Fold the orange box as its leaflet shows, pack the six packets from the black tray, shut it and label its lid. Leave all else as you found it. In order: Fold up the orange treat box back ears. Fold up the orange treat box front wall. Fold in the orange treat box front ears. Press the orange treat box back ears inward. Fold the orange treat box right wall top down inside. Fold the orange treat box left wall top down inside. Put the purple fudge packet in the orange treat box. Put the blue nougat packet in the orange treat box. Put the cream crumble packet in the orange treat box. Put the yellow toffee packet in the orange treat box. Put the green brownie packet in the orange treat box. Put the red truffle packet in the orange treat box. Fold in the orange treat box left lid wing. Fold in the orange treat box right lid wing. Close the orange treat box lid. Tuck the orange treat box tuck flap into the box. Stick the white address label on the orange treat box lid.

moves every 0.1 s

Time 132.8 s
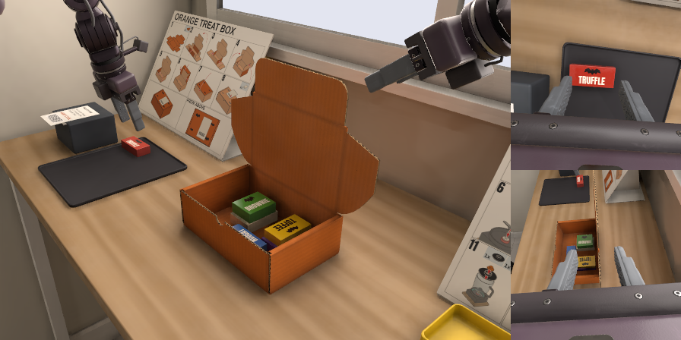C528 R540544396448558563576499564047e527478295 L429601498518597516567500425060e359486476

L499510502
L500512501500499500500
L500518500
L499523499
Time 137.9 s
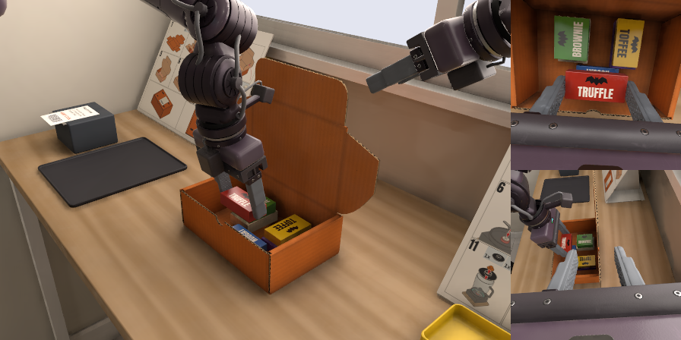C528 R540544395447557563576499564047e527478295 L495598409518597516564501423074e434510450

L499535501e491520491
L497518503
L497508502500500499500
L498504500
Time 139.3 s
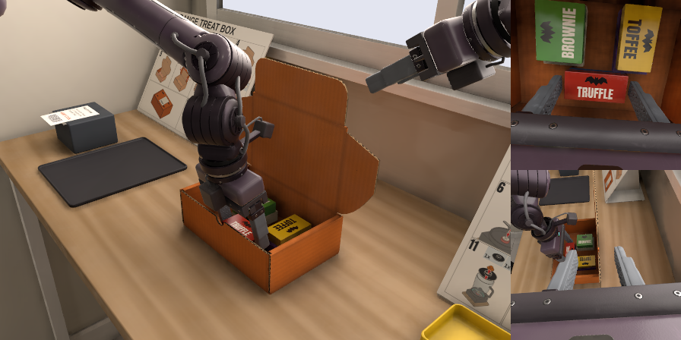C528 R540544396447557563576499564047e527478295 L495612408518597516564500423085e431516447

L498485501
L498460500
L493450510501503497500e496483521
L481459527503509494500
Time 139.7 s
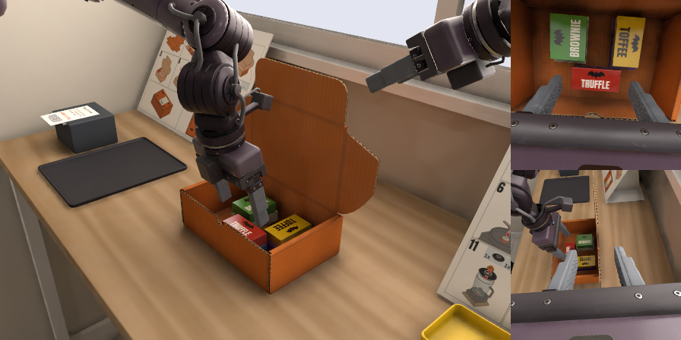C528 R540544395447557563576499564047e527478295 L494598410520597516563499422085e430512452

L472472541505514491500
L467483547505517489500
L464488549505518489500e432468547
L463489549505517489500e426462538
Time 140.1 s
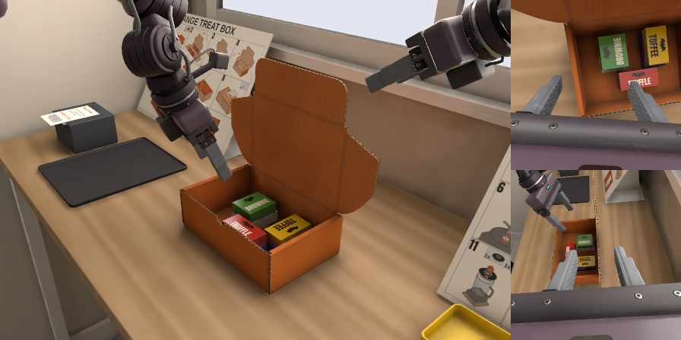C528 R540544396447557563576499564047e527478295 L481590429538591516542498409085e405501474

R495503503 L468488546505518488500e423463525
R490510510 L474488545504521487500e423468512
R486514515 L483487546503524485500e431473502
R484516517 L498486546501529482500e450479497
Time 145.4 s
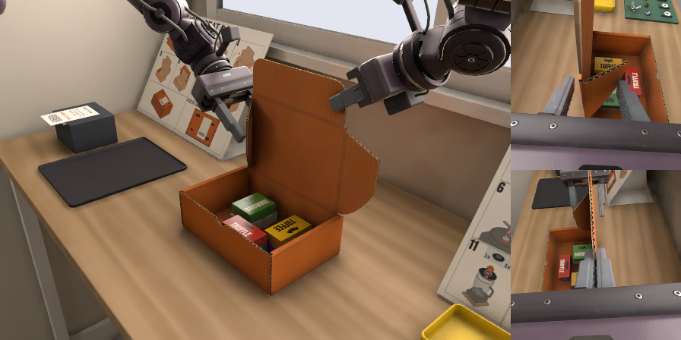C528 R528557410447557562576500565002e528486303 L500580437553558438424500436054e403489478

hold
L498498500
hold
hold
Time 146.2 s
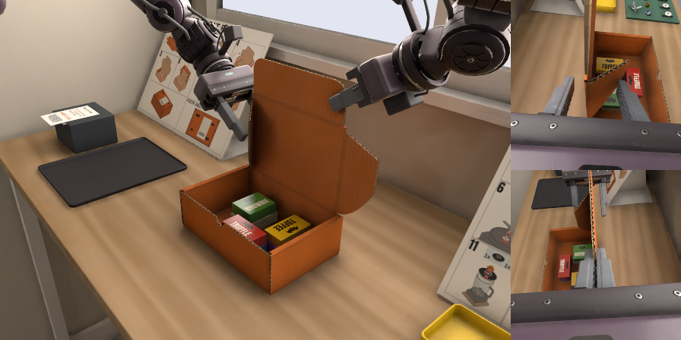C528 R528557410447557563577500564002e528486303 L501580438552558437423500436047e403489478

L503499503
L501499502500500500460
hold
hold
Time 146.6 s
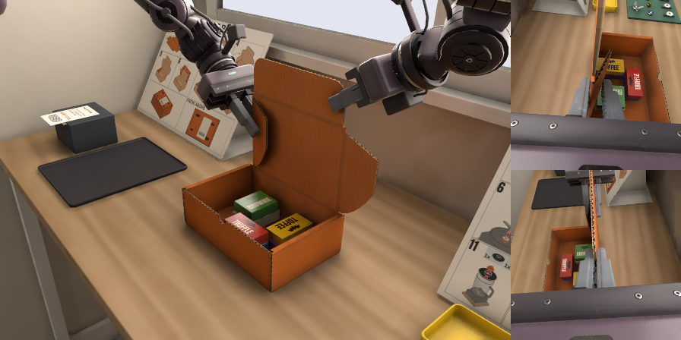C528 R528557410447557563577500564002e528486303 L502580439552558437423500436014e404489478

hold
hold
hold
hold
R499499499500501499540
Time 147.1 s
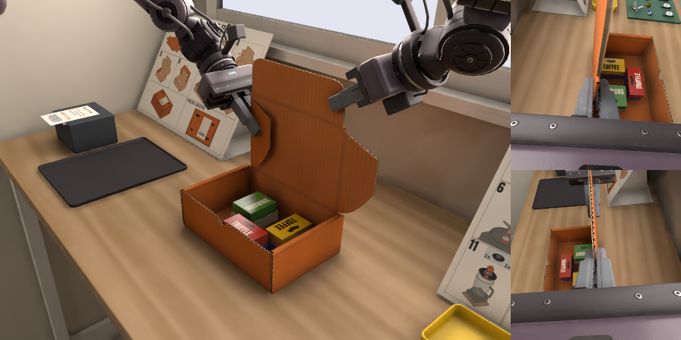C528 R528557410447557562576500565002e528486303 L502580439552558437423500436006e404489478

R499499499500501499540
R499499499500500500540
R499499500500500500540
R499500500500500500534
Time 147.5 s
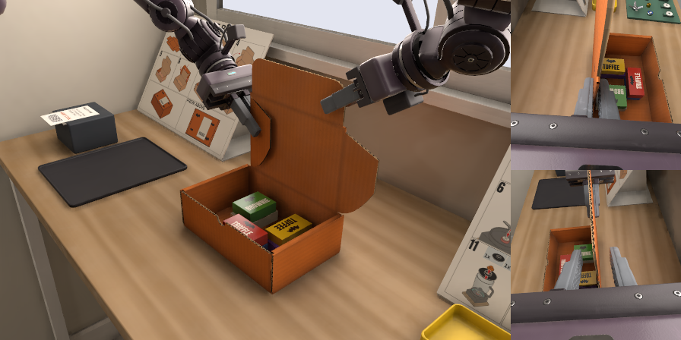C528 R528557410447557563576500565035e528486303 L502580439552558437423500436006e404489478

hold
R498499499
hold
R500497497
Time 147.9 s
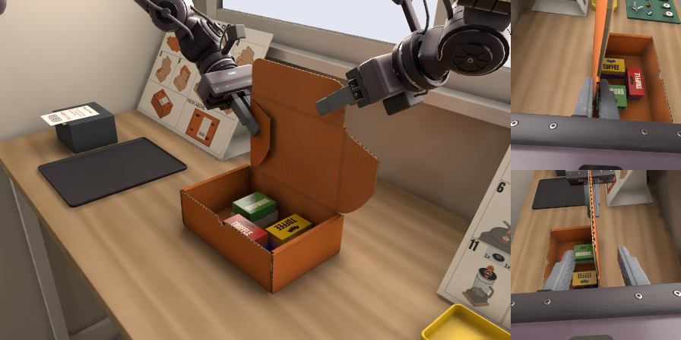C528 R528557410447557563576500565055e528486303 L502580439552558437423500436006e404489478

R503494494
R512488487500501499500
R523481477
R533489479500504500500
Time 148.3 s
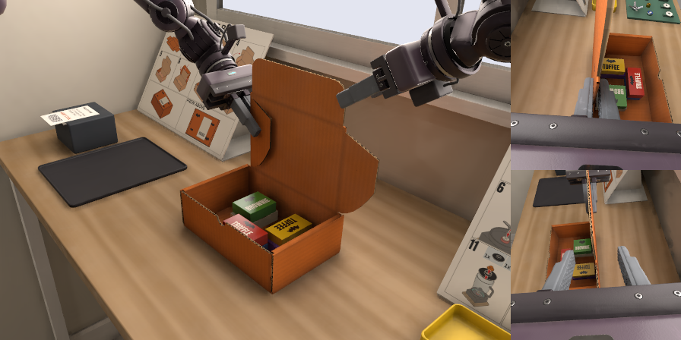C528 R534552404448558563577500564055e527483299 L502580439552558437423500436006e404489478

R539510493500508500500
R538529503500511500500
R533539506500513500500
R523545502500513500500
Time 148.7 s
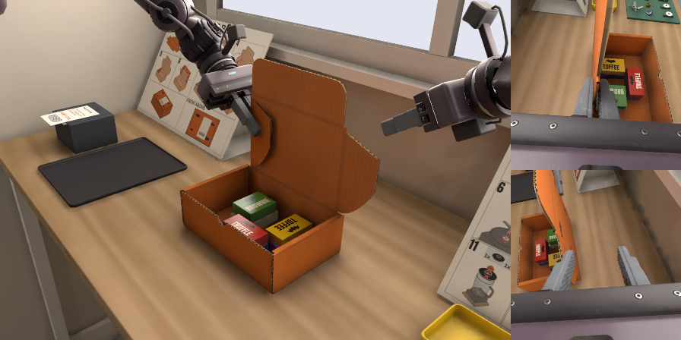C528 R552565404459557571587500549055e528488304 L502580439552558437423500436006e404489478

R511549495500513500500
R500542491500511500500
R492526492500506499500
R487512493
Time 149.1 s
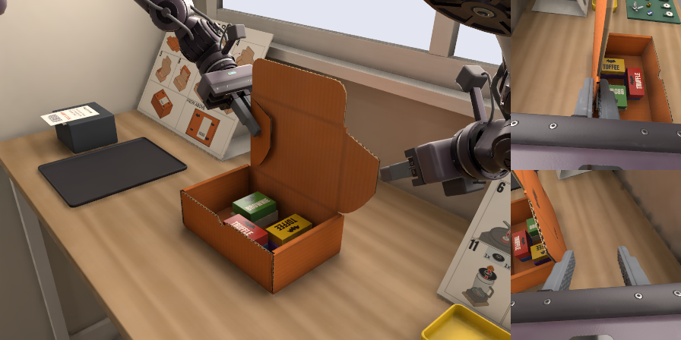C528 R552580401468557576592500539055e525497302 L502580439552558437423500436006e404489478

R484506491500499500500
R482503491500497500500e498498493
R481502491500496500500e500496495
R479503494500495500500
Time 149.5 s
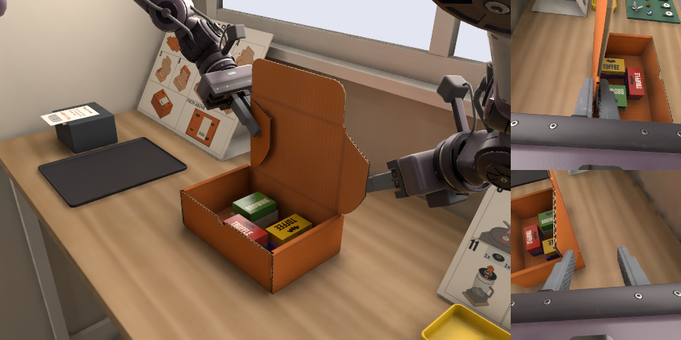C528 R545581397465557574590500543054e524496298 L502580439552558437423500436006e404490478

R478503497500494500500
R476504501500493500500
R477505505500493500500
R477505509500492500500
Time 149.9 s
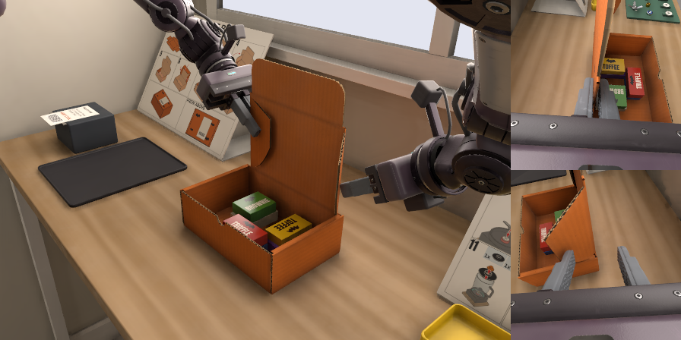C528 R536583398458557571586500551054e524496298 L502580439552558437423500436006e404490478

R479505513500491500500
R483500512499491499500
R491492506498491498500
R492488506499492499500
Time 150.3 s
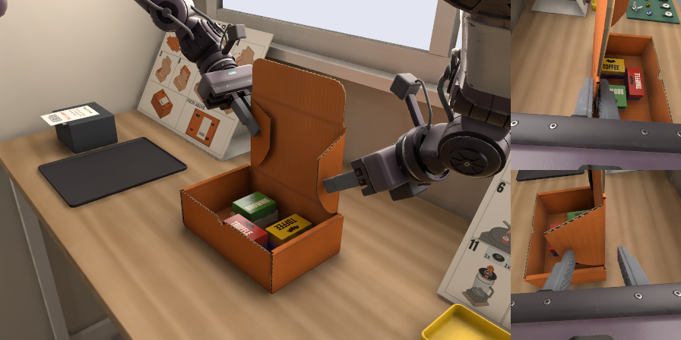C528 R531582401450559563578500562055e526496304 L502580439552558437423499436006e404490478

R488491511501495501500
R485495514
R485497514
R488498512
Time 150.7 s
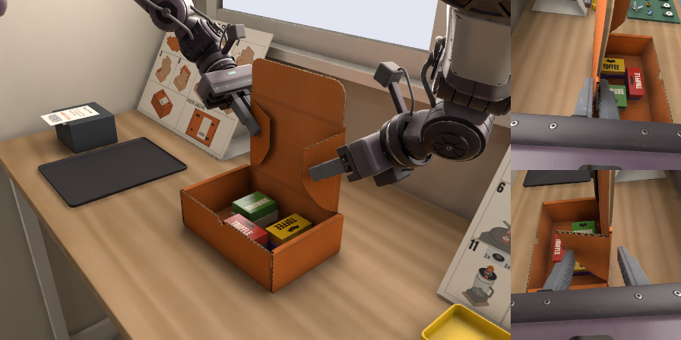C528 R526581407447558562576500565055e526496308 L502580439552558437423500436006e404489478

R492499510
R495499506
hold
hold
hold
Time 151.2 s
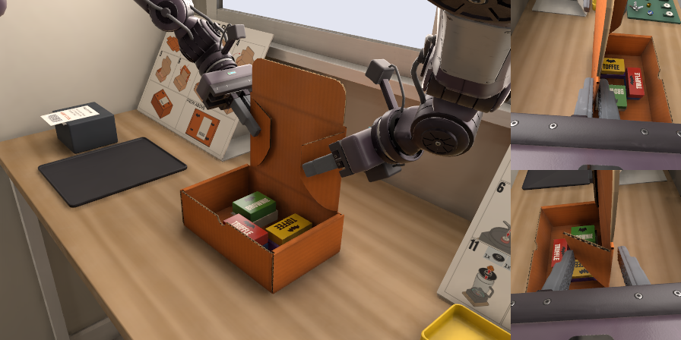C528 R524581409447558562576500565055e526497309 L502580439552558437423500436006e404489478

R501499502500499500460 L499499500500498499500
R502499504500499500460
R503499505500499500460 L499499500500498500500
R504500504 L499499500500499500500
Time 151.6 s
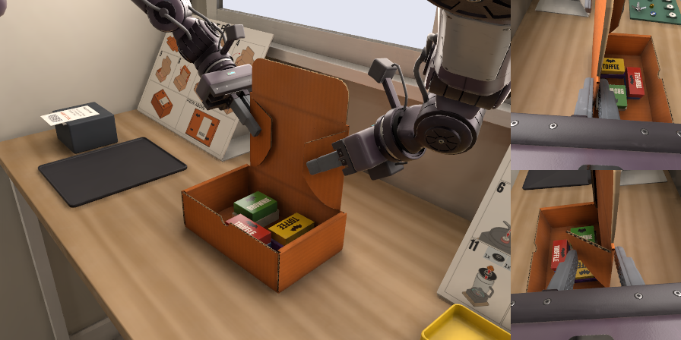C528 R526581410446557561575501566040e527497312 L502580440554558439425500434006e403490478

R503499503500500500461
hold
R498499499501501499500 L499499500501499499500
R498499498502501498500 L498499499502499498500
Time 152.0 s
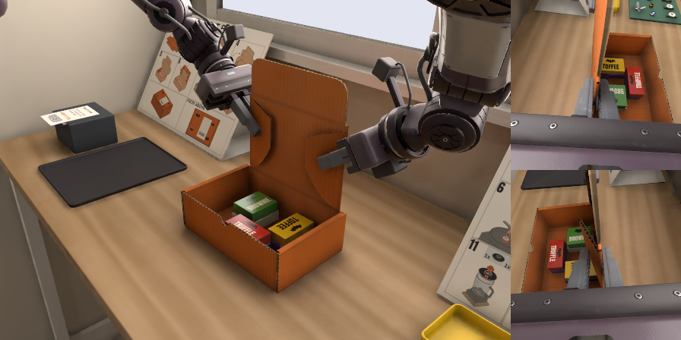C528 R527581411446557562575500566015e527497312 L502580439554558439424501435006e403490478

R496500497503500497500 L496499498503499497500
R495500497504500495500 L495499497504499495500
R494500495506501492500 L494500496506499492500e493498502
R493501494509501490500 L493500494508499490500
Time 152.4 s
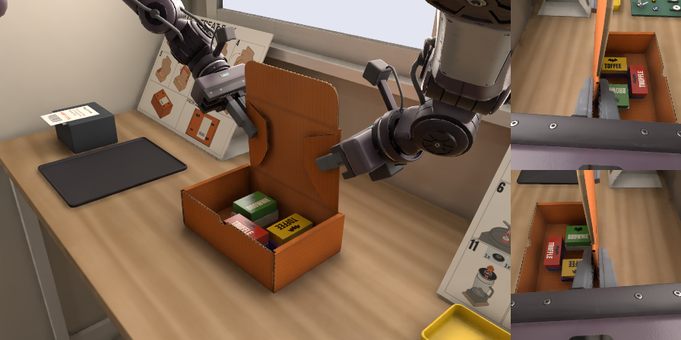C528 R525581410450557565574490567007e526497307 L500580438558558442424511435006e401489479

R491502493511501489500 L491501493509499488500
R490503492512502487500e494501478 L490502492511499487500
R490504491512502487500 L490504492511499486500
R490505491513501486500 L490505492511499485500
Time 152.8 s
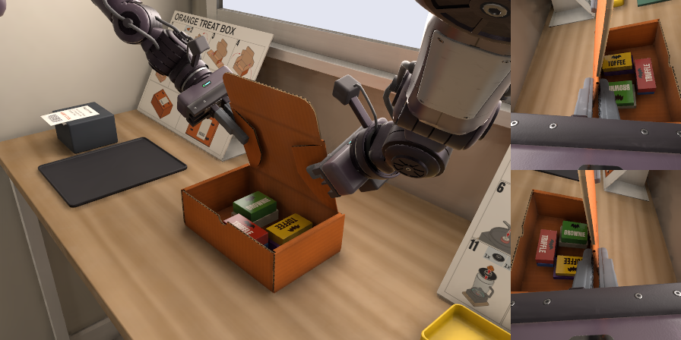C528 R521582407461554574570465563007e523497297 L497582435569555452429536440006e395490480

R490506492513501486500 L490506492512499485500e485517497
R491507492513501486500 L490506492511499485500e486521495
R491507493513501487500 L491507493511499486500
R492507493512501488500 L492507494510499487500
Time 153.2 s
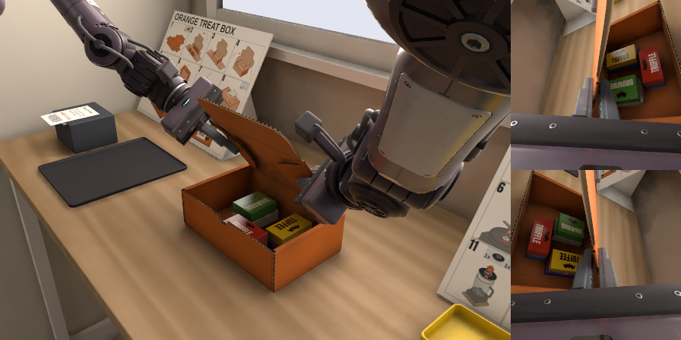C528 R518585403472546584559439553007e520499290 L493585432580547462440561449006e389497478

R494506495510501490500 L493506495508499488500
R495505496508501492500 L494505496506499490500
R496504497507501494500 L495504497504500492500
R497503497505501496500 L496503498503500494500
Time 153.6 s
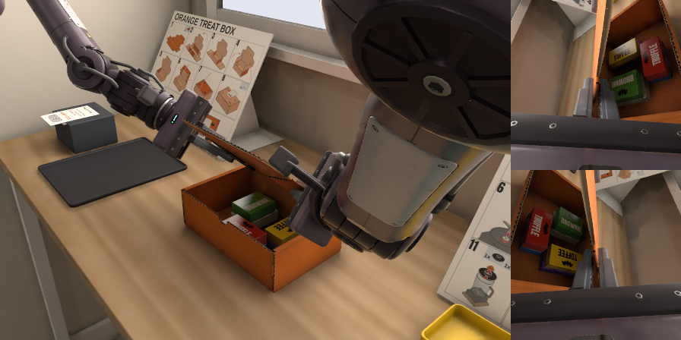C528 R516587402478540589550426545007e517503289 L491587430586540467449574457006e388502476

hold
hold
hold
L499499499499499499540
L499499499499499499540
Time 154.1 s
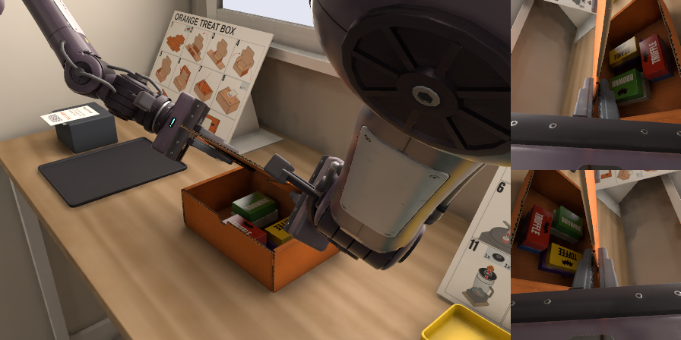C528 R515588401479538590548424543007e517503289 L491588430587538468451577459006e388503476

L499499500499500499540
L499499500499500499540
L499499500499499499540
L499499500499499499540
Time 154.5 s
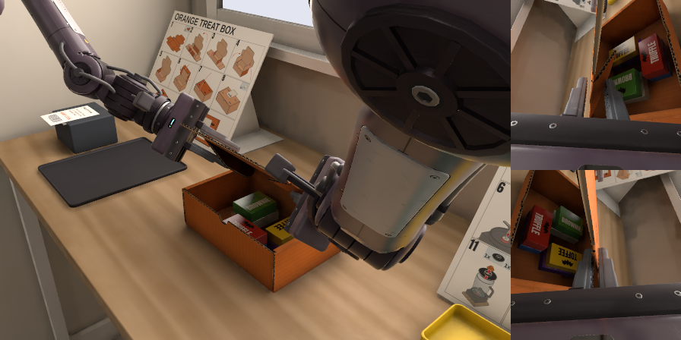C528 R516588401479538590548424543007e517503288 L491588430587538468451577458029e388504476

R498500500501500500500 L499499499499500499527
hold
L500499499500500500500
hold
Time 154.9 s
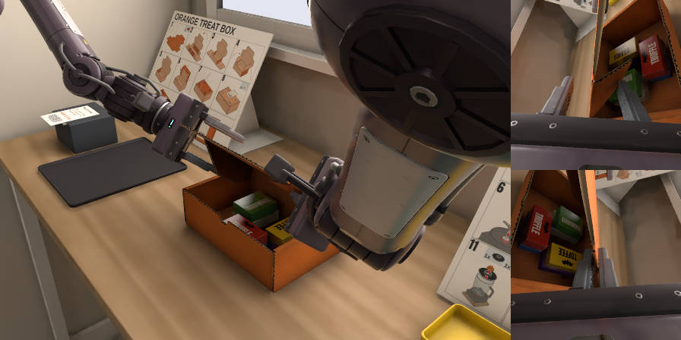C528 R516588401479538590548423543007e517503288 L491588430587537468452577458056e388504475

hold
hold
L497498501
L492496502
L481491506
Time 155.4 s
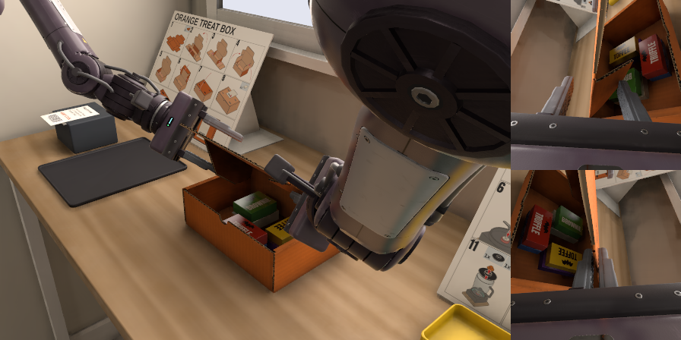C528 R516588401479538590548423543007e517503288 L489587430587537468452577458056e386503476

L468484512e462486504
L468475516499497505500e455476505
L481466516498493514500
L500461508498490520500
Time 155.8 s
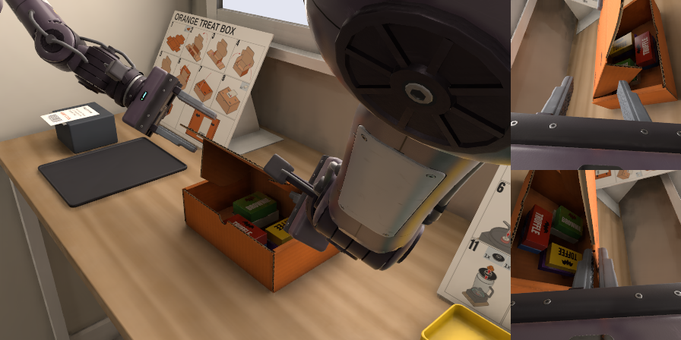C528 R515588401480538590548423543007e517503289 L478577437585545472447571454056e370492478

L514462499499488525500
L522470486500488527500
L526481473501490525500e564485509
L527490465502492523500e585488502
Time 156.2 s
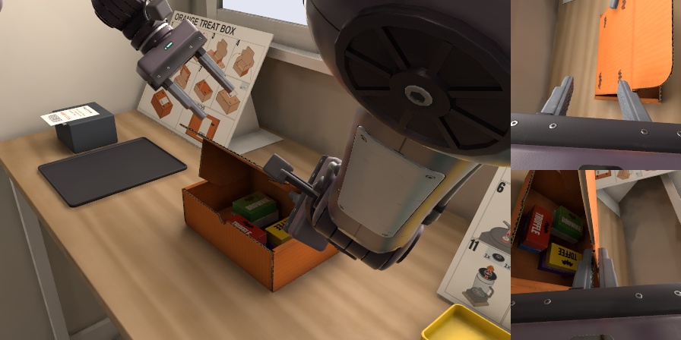C528 R515588401480538590548423543006e517503289 L486565431566573484433548443056e382483481

L527494462502493521500e591490491
L526495459501494519500e588493479
L524497457500495516500e578496471
L522500456499497514500e567499465
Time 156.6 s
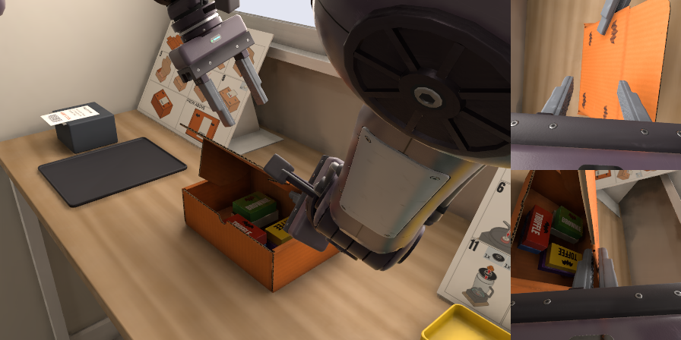C528 R515588401479538590548423543007e517503288 L496563416546588489428530438056e418480474

L521502456498498512500e556500464
L516502465498499508500
L506501484
hold
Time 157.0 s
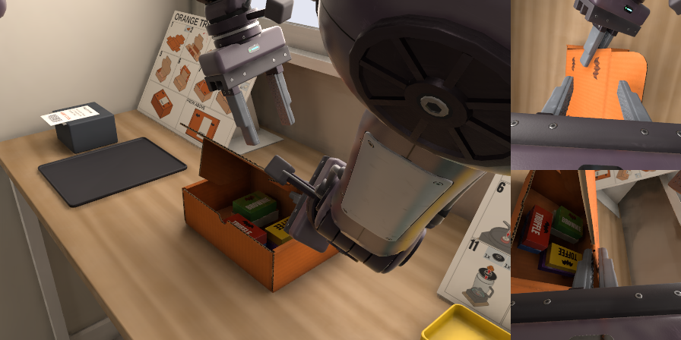C528 R515588401479537590548423543007e517503289 L505564400533594488426518435056e435480463

L497499502
hold
hold
hold
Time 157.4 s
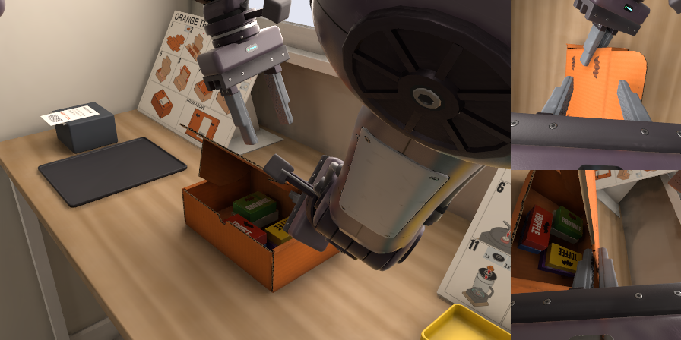C528 R515588401479538590548423543006e517503288 L505564400533594488426518435056e435480463

L500500499
hold
hold
hold
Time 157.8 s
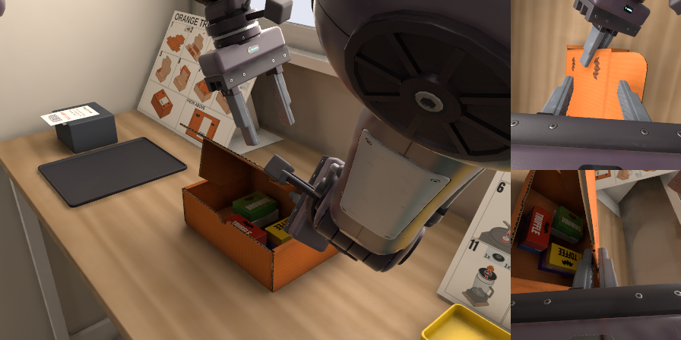C528 R515588401479538590548423543006e517503288 L505564400533594488426518435056e435480463

L495505497
L491511494
L491513493501500499500
L492511494502500497500
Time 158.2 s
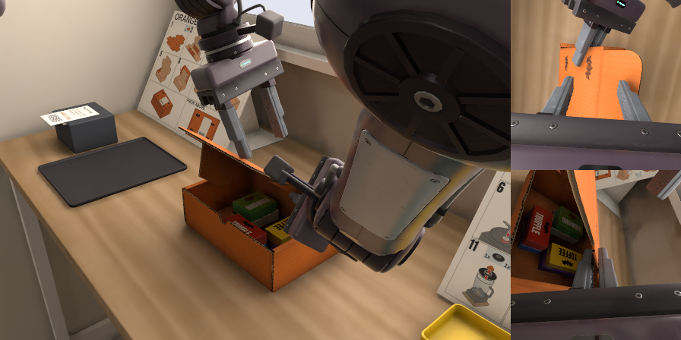C528 R515588401479537590548423543006e517503288 L502568398534593489426520436056e435483462

R499500500501500500500 L493513495503500496500
R499500500502500500500 L494517496504500495500
R499499500503501499500 L496520498506500493500
R497499500503500499500 L497521500508500492500
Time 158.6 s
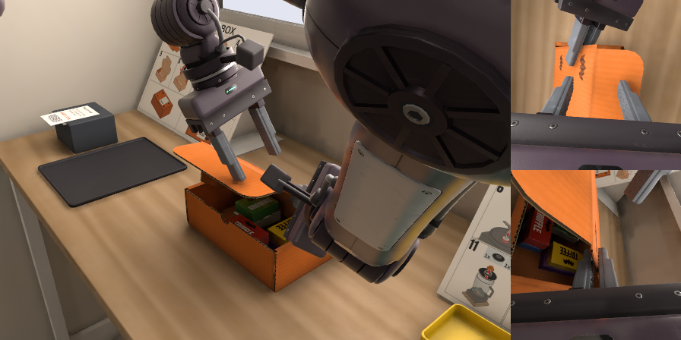C528 R516589401481536591545420540007e517504289 L501575396542591496428530438056e435487461

R496499500503500499500 L497521500508500491500
R495500499504499498500 L497522500508500490500e504510493
R495500499504499498500 L499519502508500490500e506507490
R495500499503500499500 L502516505508500492500
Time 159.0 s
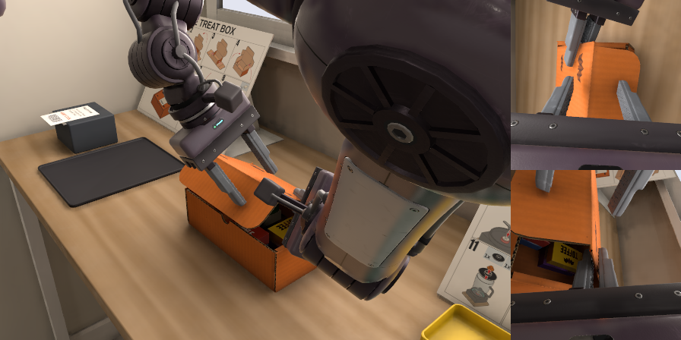C528 R515591400483533593540416537007e516506289 L500583396554584505433547442056e437491458

R496500500503500499500 L506514508506499494500
R496500500504499499500 L509512509
R496500499504499499500 L509509510
R496501499503499498500 L509507510499500501500
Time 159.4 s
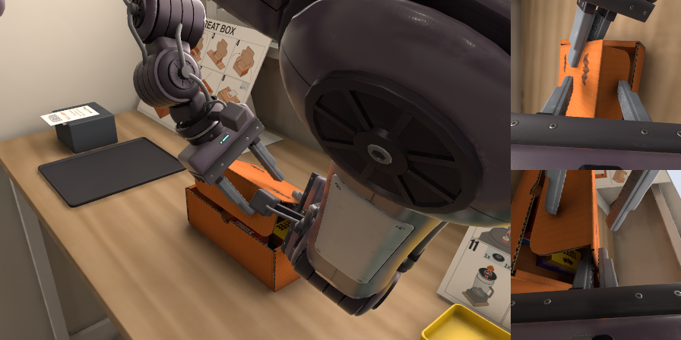C528 R515591400484529594537413533007e515508289 L504588398556582508435550443056e438492456

R495503498504499496500 L506508507497500503500
R494505498506499495500 L501509503496500505500
R494506497507499494500 L498509500495500506500
R494506497506499495500 L496508498495500505500
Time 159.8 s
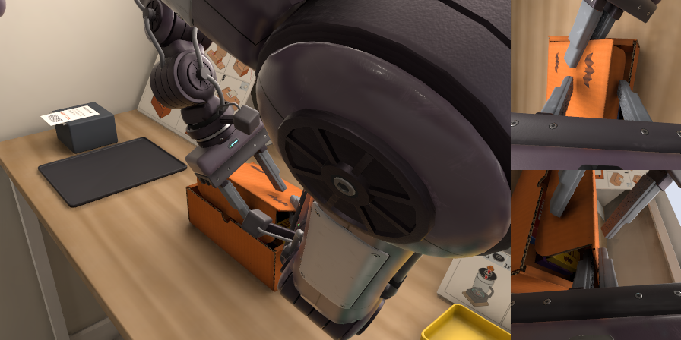C528 R514593400487522597529408525006e513512290 L503592399549587502431540440057e437493457

R495504498504499497500 L497504499497499503500
hold
R496501498
hold
R496501498500499501514
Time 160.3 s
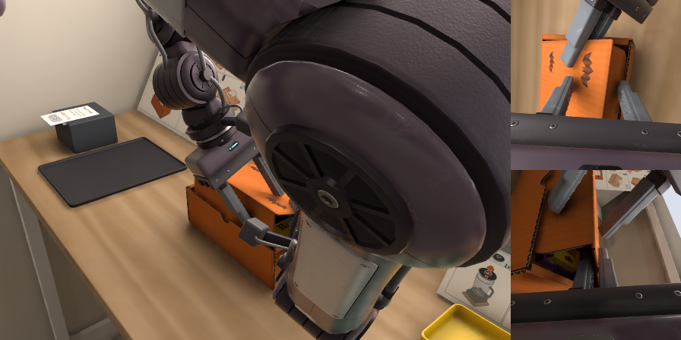C528 R514594400487521597527407524006e512513291 L503593398547588500430537439057e437494457

R496501498500499501510
hold
hold
hold
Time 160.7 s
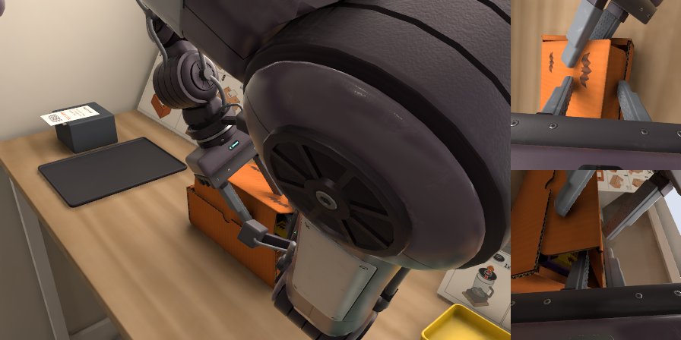C528 R513594399486521597527407524017e512513291 L503593398547588501430537439056e437494457

R500498495500500500497
R500497489
R501496480
R502495474
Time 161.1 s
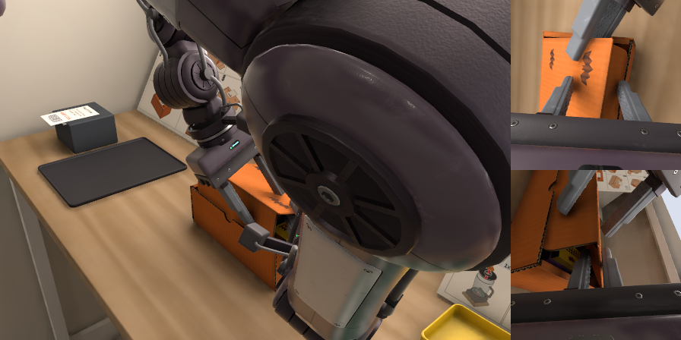C528 R514593395486521597527407524014e512512288 L503593398547588500430537439056e437494457

R503494471
R503492470499500500500 L498500501500500501500
R505487477494503503503 L495502498496500504500e501498500
R509483485487507507500 L492504494493500508500
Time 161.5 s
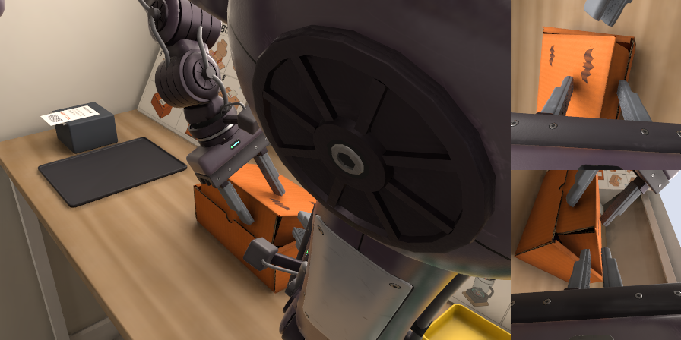C528 R516589383488525596530408527014e512504280 L503593398545589498429534438056e437494457

R511485497480510510500 L490506493493500509500
R510491506475512512500 L490507494493500507500
R509494510472512513500 L493509495494500506500
R510495510472512514500 L494510497495500506500
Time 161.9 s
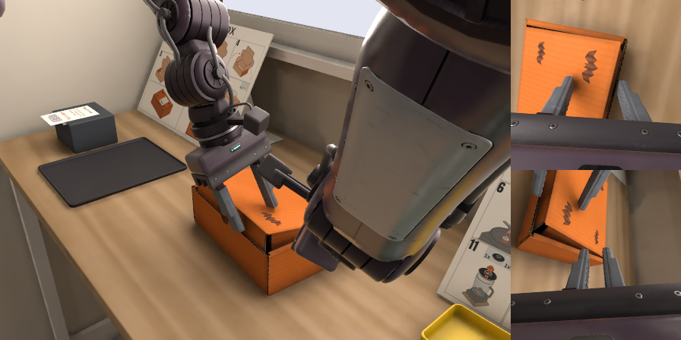C528 R521585384496556583551430549017e513491275 L500596395535593489426520435056e436496457

R510495509472513514500e514492516 L495509497497501504500
R509495509472513513500 L496508498498500502500
R509494509472513513500 L497506498
R508495508472513514500 L497505499
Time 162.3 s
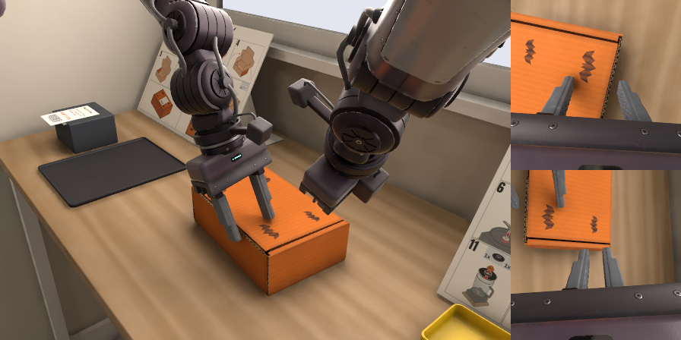C528 R526583388496584554573466559017e520490284 L499600394531594486426514435056e436498456

R508494509471513514500 L498503500
R506493508473512513500
R502494505483507508500
R499497502 L499499500
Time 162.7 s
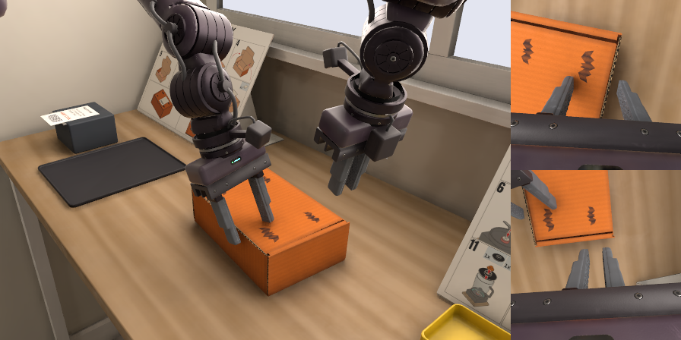C528 R529581391487596523585499552017e527491305 L498601394531594485426514435056e436498456

hold
R497499499500500500500
R498500500
hold
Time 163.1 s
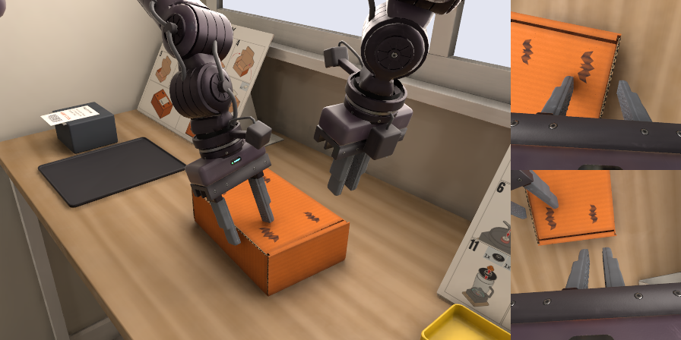C528 R529581391487597522586500552017e527491306 L498601394531594486426514435056e436498456

hold
R497499501
R496498501 L498499502
hold
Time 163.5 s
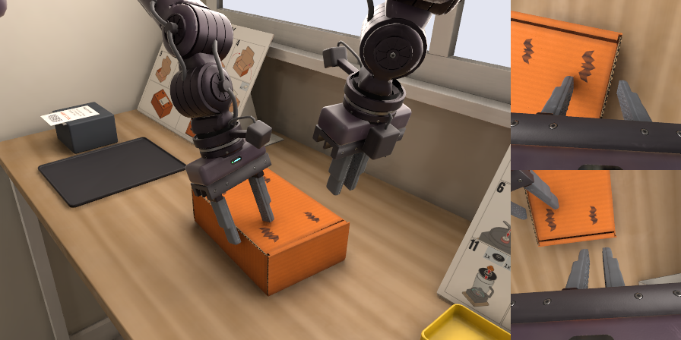C528 R529581391486597522586500552017e527491306 L498601395531594486426514435056e436498456

R498499501
hold
hold
L499495500500500500494
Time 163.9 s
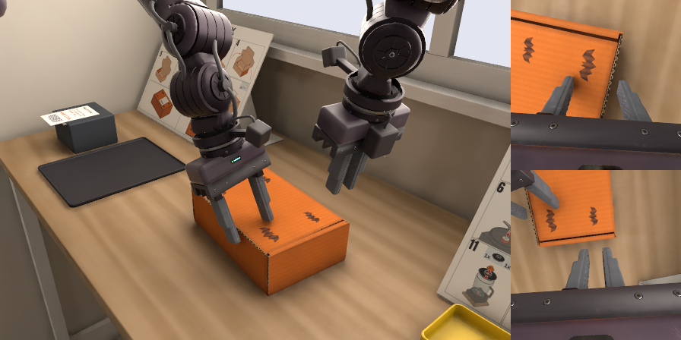C528 R529581391486597522586500552017e527491306 L498601395531594486426514435056e436498456

L498487500
L494469503501500499500
L487456509503500499500e494475516
L473465521506499497500e487474520
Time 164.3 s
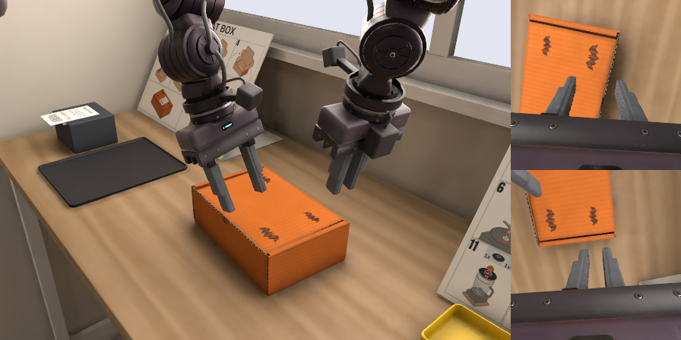C528 R529581391486597522586500552017e527491306 L496589397532594488426516435050e434492461

L460482531509497495500
L453492536511497494500
L452496537512497493500e468492523
L452498537512498493500e467490520
